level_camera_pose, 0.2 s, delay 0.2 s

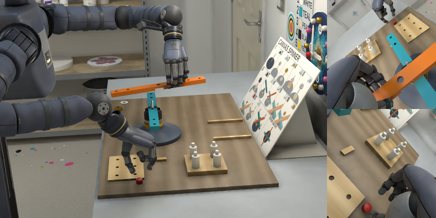R -89 659 1310, 0 100 0, 94 0 33, 19, tips 15 23 124, 15 70 125, 6 44 75, -10 40 67, -22 39 59. L -2 545 1685, -3 100 0, -6 -1 100, 21, tips 17 -29 124, 20 -65 126, 3 -64 125, -12 -62 121, -28 -59 109. Base. Camera 1569, -2 35 94, 100 4 0
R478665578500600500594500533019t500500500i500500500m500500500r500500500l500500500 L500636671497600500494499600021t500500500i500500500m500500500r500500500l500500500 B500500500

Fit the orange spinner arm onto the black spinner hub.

Rt500499500m499500500 L495637660497600500493499600006t503452473i500535483m501514494r501504499l500499500
